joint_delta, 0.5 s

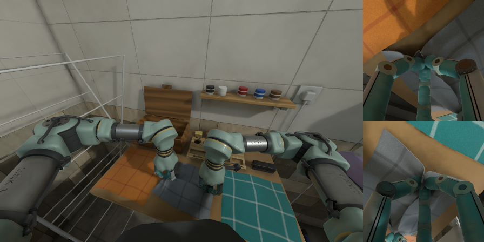R joints 81 36 -84 130 -134 117 81, 366 -128 43, -1 0 -100, -89 45 1, 1, tips 0 -9 146, 9 6 143, -4 5 146. L joints 92 20 -97 110 -121 101 32, 427 38 43, -1 1 -100, 89 -45 -1, 0, tips 0 11 143, 4 -4 142, -7 -2 142. Torso joints 297. Base. Head -3 33. Camera 115 -6 532, 83 -5 -55, -6 -100 0

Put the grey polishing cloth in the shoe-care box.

R534497516497532522486525t500526483i476485480m529481473 L526503517498525516490515t500482489i478513482m524511481 B500500500
